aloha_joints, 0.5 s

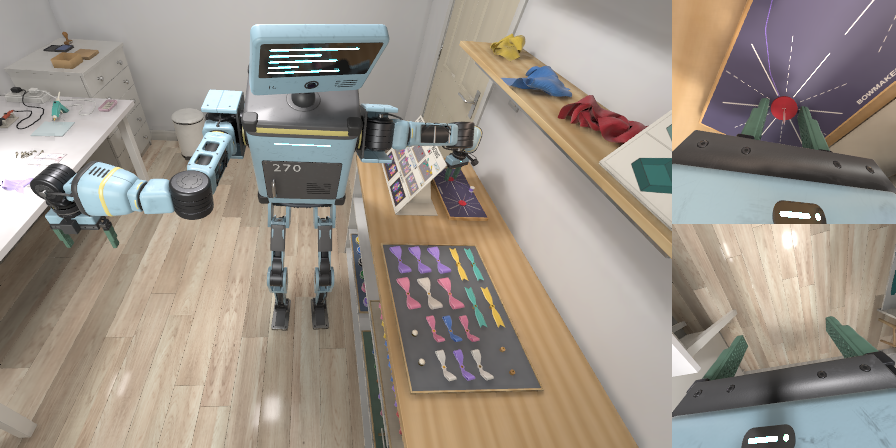R joints 108 -2 85 98 91 95 84, 376 -580 227, 0 0 -100, 0 100 0, 110. L joints 130 100 103 56 -107 -61 50, -265 726 33, 0 0 -100, 39 -92 0, 42. Torso joints 460. Base. Camera 1056 5 969, -72 10 -69, 6 100 8
[2.261, 1.749, 1.806, 0.984, -1.859, -1.063, 0.872, 0.38, 1.883, -0.030, 1.487, 1.709, 1.594, 1.654, 1.464, 1.00, 0.460, 0.000, 0.000, 0.000]

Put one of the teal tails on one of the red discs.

[2.168, 1.674, 1.764, 1.077, -1.766, -1.168, 0.823, 0.38, 1.883, -0.030, 1.487, 1.709, 1.594, 1.654, 1.465, 1.00, 0.460, 0.000, 0.000, 0.000]
